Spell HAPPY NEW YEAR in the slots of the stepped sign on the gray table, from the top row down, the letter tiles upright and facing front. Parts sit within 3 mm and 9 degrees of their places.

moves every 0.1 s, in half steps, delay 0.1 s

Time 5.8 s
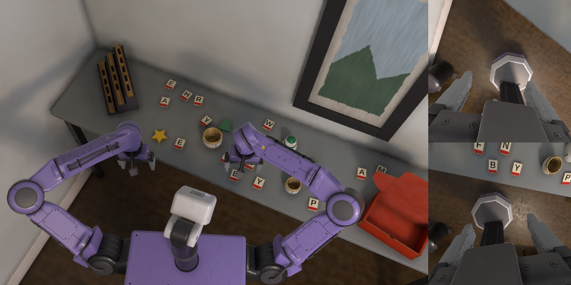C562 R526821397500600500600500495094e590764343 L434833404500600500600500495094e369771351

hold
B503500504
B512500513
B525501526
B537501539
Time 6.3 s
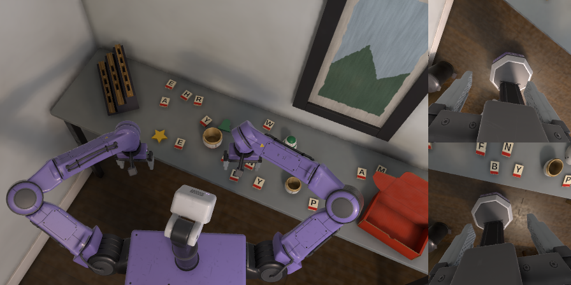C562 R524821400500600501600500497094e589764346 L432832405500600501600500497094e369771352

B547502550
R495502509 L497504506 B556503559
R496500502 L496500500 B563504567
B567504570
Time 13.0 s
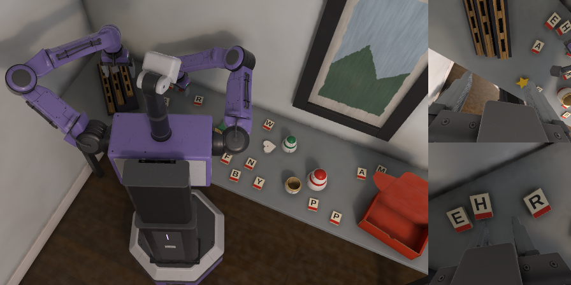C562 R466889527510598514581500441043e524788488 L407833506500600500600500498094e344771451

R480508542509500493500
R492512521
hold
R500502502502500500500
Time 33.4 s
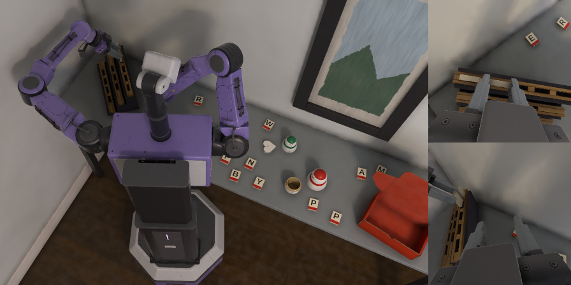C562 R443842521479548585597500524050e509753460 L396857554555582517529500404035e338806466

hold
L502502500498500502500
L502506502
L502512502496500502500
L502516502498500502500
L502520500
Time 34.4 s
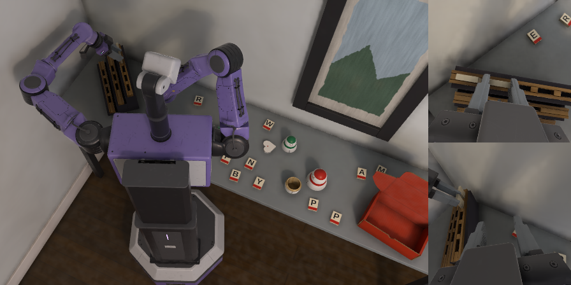C562 R443842521479548585597500524050e509753460 L397861554553583516529500404035e339806467

hold
hold
hold
L500502500500500500510
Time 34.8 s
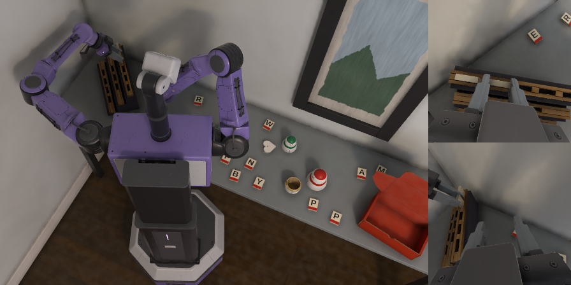C562 R443842521479548585597500524050e509753460 L397862555553583516530500404035e339807467

L500502500500500500507
L500498500
L498490498
L496480496500498500500
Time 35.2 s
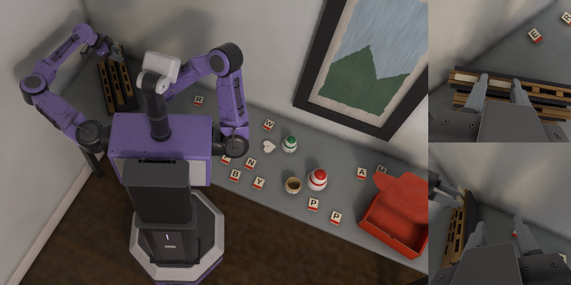C562 R443842521479548585597500524050e509753460 L397862555553583516529500404042e339807467

L491464487498492502500
L489452473496486502500e479488470
L495452446494474505500e465490447
L506462419492466505500
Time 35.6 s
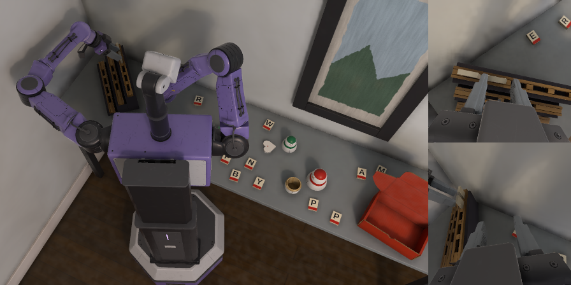C562 R443842521479548585597500524050e509753460 L395856552552584518534499406042e337805465

L515474402491460507500
L522484395491460507500
L526490393489460507500
L526494395489458507500
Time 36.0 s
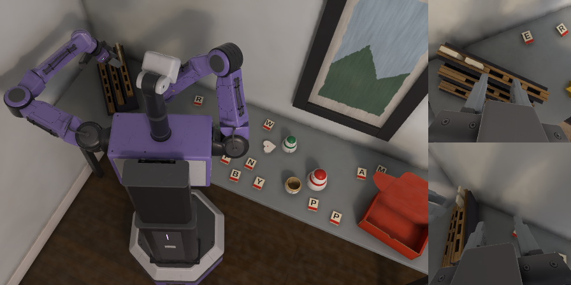C562 R443842521479548585597500524050e509753461 L397852536544586525555497416042e330804453

L525496401489458507500
L522498414491458507500
L518500434491464507500
L512502457492472505500
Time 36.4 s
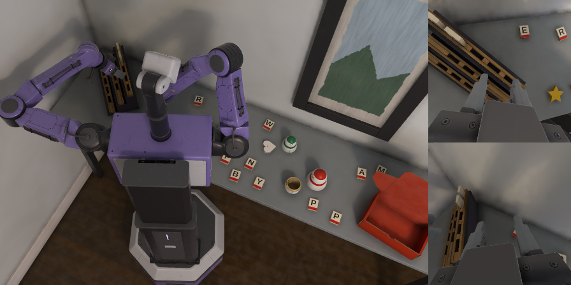C562 R443842521479548585597500524050e509753461 L401851520534589530573495432042e327805443

L508502477494484503500
hold
L502500496
hold
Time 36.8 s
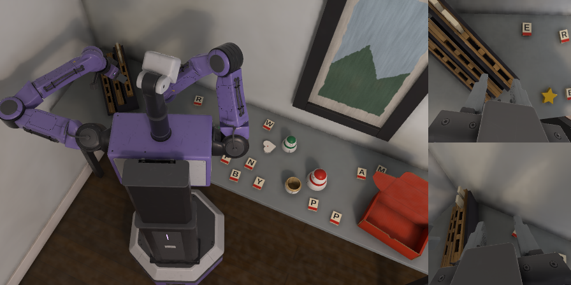C562 R443842521479548585597500524050e509753461 L403851516529591530580494440042e326805442

L500500500500500500500
L500500500
B500500496
B500500485
B500500468
R504500500 L504500502 B500500451
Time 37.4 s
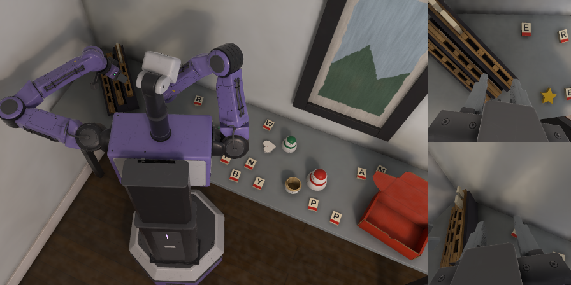C562 R444842521480548585597500523050e510753460 L403851516529591530579494439042e327805443

B500500438
B500500430
R504500500 B500500427
B500500429
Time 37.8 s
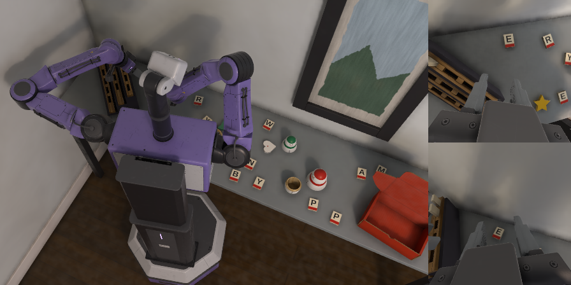C562 R465842522495548587600500506050e518753450 L424851524534591525568494427042e335805464

B500500435
B500500445
R498500500 B500500460
B500500477
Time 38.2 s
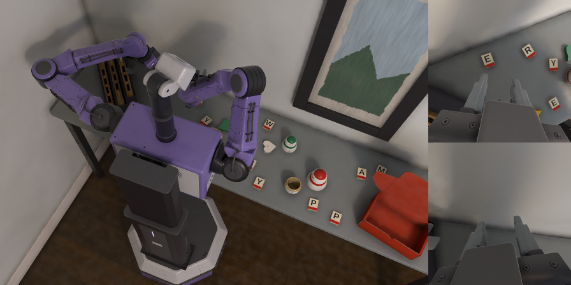C562 R487843518511548587599500487050e526753438 L447851528538591518553494415042e349805486

B497500492
R494500501 L496500500 B488500500
L496498498 B473500502
R495496494 B458500501
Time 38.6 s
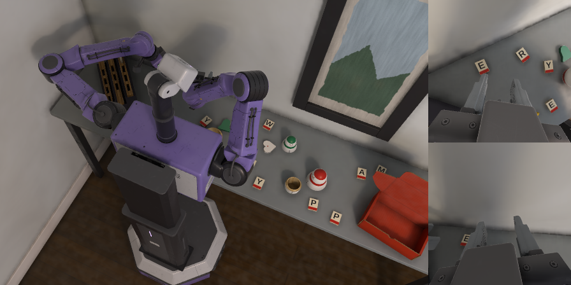C562 R491843516515549586599500483050e527753434 L452852528539591516549494413042e352805489

B447500500
B440500500
B437500500
B439500500
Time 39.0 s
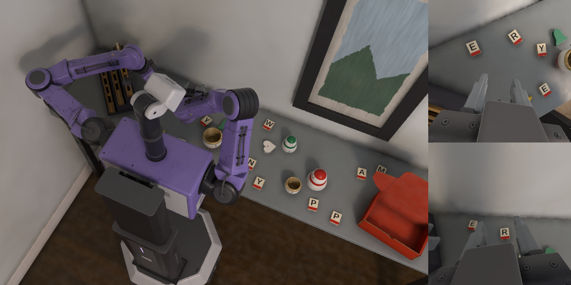C562 R483842500515548586599500483050e518753416 L444851512539591516549494413042e343805470

B445500500
B455500500
B468500500
B484500500
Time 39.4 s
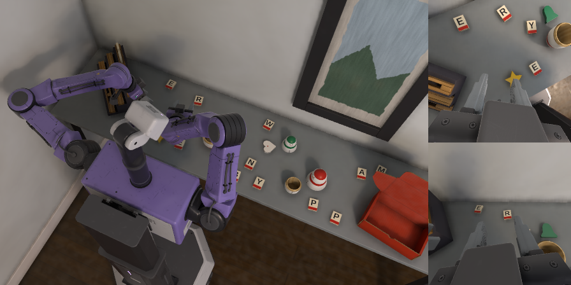C562 R472842476515548587599500483050e509753395 L433851487539591517549495413042e333805450

hold
hold
hold
hold
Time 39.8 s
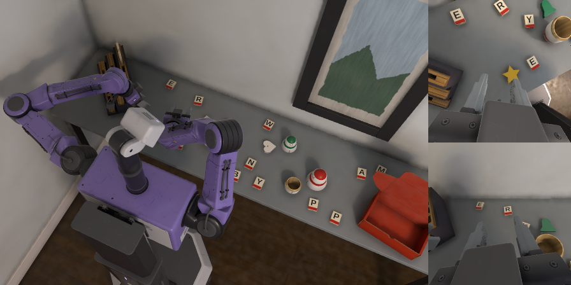C562 R471842472515548586599500483050e507753391 L431851484539591516549495413042e332805446

hold
hold
hold
hold
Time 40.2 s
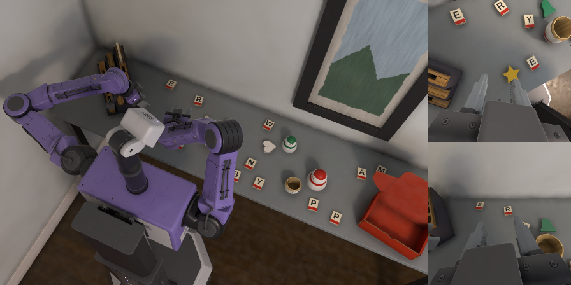C562 R471842472515548586599500483050e507753391 L432851484539591516549495413042e332805446

Re481492492
Re458484480
Re435478468
Re426478463
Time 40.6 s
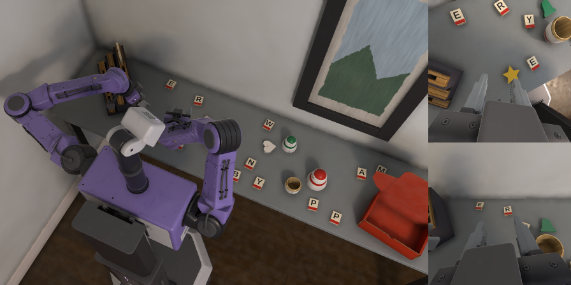C562 R471843473514548586599500483050e505752390 L432851484539591516549494413042e332805446

hold
Re466492483
hold
hold
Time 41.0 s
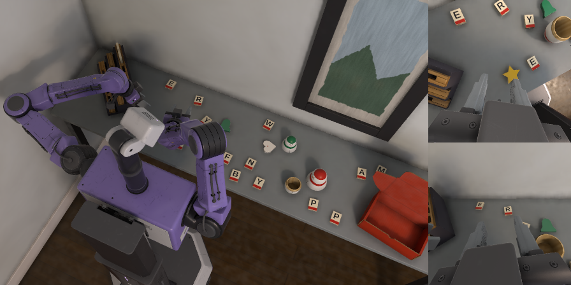C562 R471842473514548586599500483050e495750385 L431851484539591516549494413042e332805446

hold
hold
Re492498497
Re477496488
Re460494482
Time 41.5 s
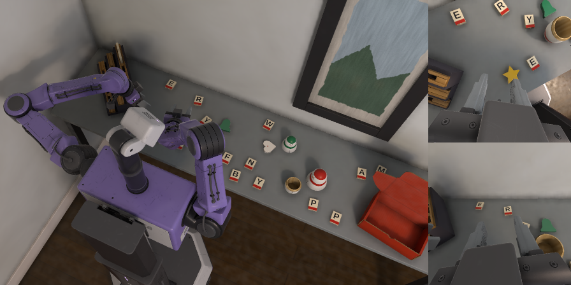C562 R471842473515548586599500483050e494749385 L432851484539591516549494413042e332805446

R502494500498500500505
R508486499494500501500
R526480502490502503500e543488484
R556478501486502503500e587488488
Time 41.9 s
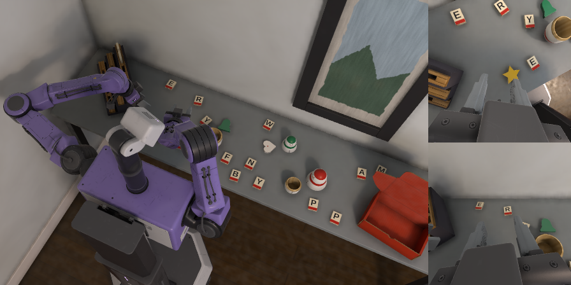C562 R471842473515549586599500483050e490748382 L431851484539591516549494413042e332805446

R586484500484502504500e628496492
R612494495482502504500e653506487
R625504488480502504500e640510477
R631512482480502504500
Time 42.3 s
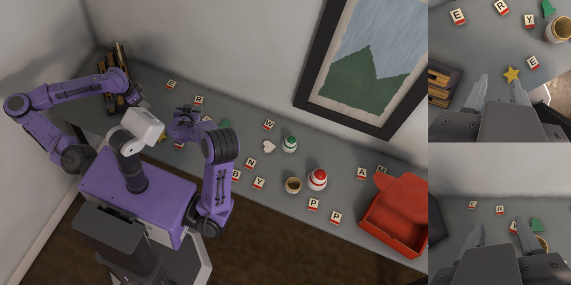C562 R483839473514556581598500482055e508747380 L432851484539591516549494413042e332805446

R628518476480502504500
R626522470482502504500
R623524464480502504500
R623526460480504506500
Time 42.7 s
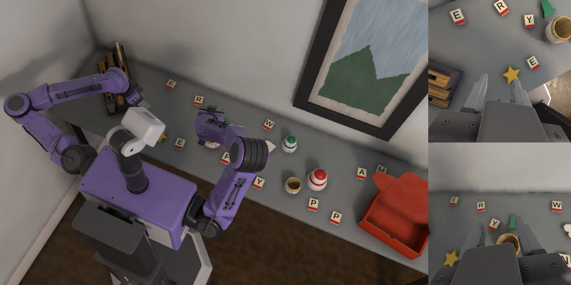C562 R505841469513566574598501482055e525748373 L432851484539591516549494413042e332805446

R622528456480504504500
R620532450480504504500
R615534447480502504500
R613536443480502504500
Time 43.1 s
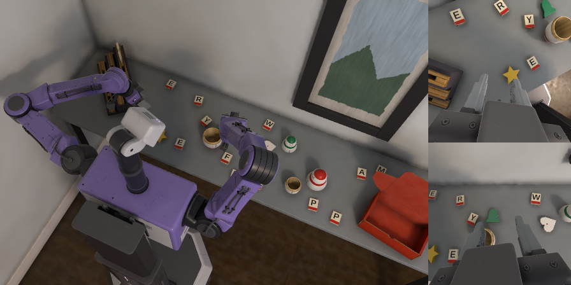C562 R525846462512574566598501480055e530748366 L432851484539591516549494413042e332805446

R613534439482504504500e393476540
R611530437482504502500e407488553
R606532432482504504500e450502547
R603538426480502504500e486512542
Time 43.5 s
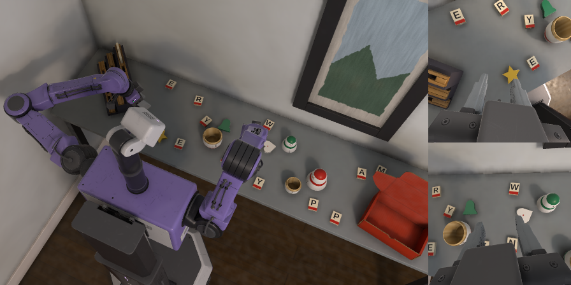C562 R542851454511580559598501479055e516745369 L432851484539591516549494413042e332805446

R603542424480502504500e512516537
R601542420480502504500e525520534
R597542418480502504500
R592542415480504504500
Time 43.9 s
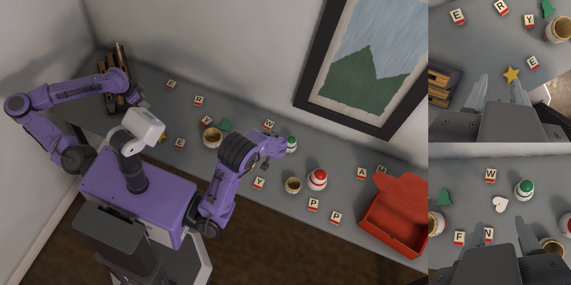C562 R562858440510587548597502478055e517747376 L432851484539591516549494413042e332805446

R590542413480504504500
R588544411480504504500
R584546408480502504500e550532521
R579548406480502502500e552534521
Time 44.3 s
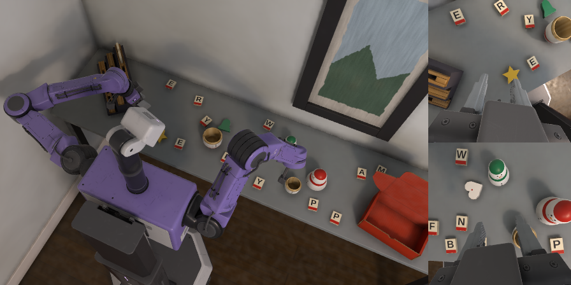C562 R577865426508592538597502476055e525751379 L432851484539591516549494413042e332805446

R577548402480502502500e554536519
R575550402480502502500e561538506
R571552401480502504500
R567556399480502504500
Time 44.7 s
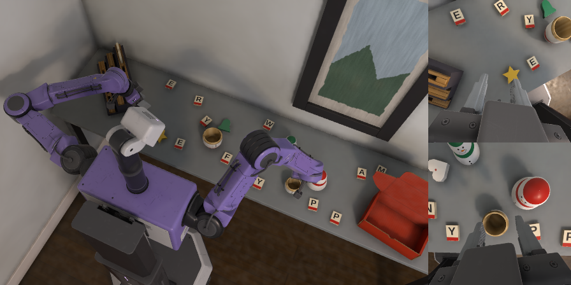C562 R590873410506596528597501475055e534757382 L432851484539591516549494413042e332805446

R559558404480502504500
R548560413480502504500
R534556434484502502500
R520546460488502501500
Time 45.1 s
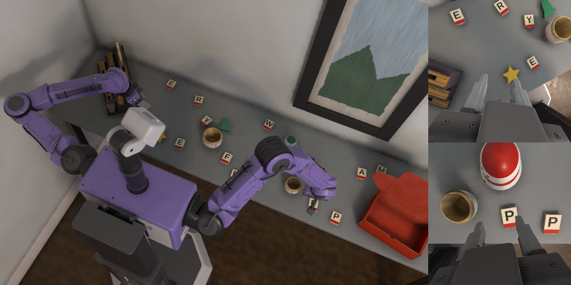C562 R601883393504598517597501474055e545765381 L432851484539591516549494413042e332805446

R510532481
hold
hold
hold
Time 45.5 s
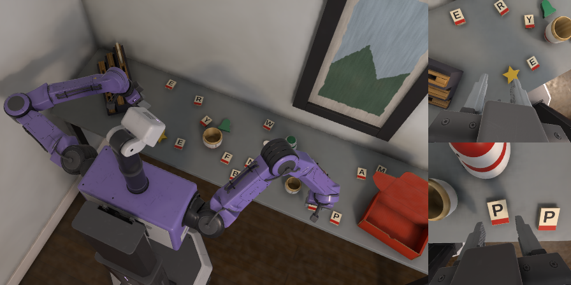C562 R603890388503599512596500473055e549770382 L432851484539591516549494413042e332805446

hold
R498512502
R498526504
R498536504
R500538502e515524507
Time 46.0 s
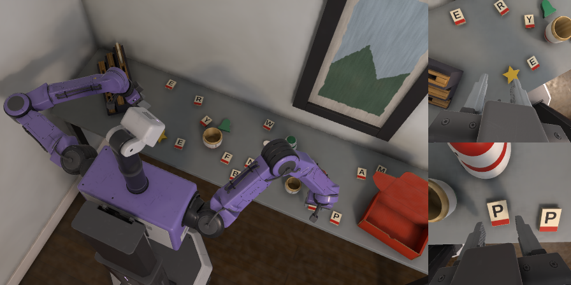C562 R603890388503599512596500473055e550771383 L432851484539591516549494413042e332805446

R500530500
R500522500
hold
hold
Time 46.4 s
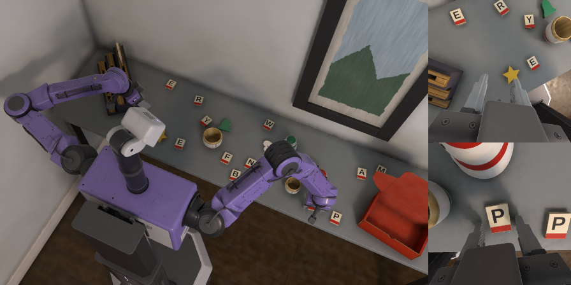C562 R603897389503599512596500473055e552774383 L432851484539591516549494413042e332805446

hold
R500500500500500500460
R500500500500500500460
R500500500500500500460
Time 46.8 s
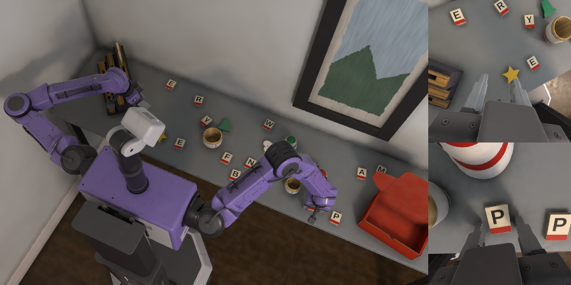C562 R603897389503599512596500473055e552775383 L432851484539591516549494413042e332805446

R500500500500500500490
R500498500500500500490 L502500500498500500510
R500490500500500500490 L506500497494494503500
R498476500 L514502497486488505500
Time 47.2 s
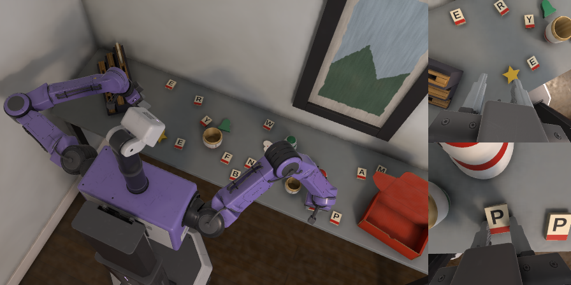C562 R603897389503599512596500473035e552775383 L432851484539591516549494413052e332805446

R492450505502496500500 L529504491477480510500
R481426512502490500500 L545508488469474513500
R458412524504486500500 L561510482465470513500
R437410536504482502500e422428501 L570512479465470513500
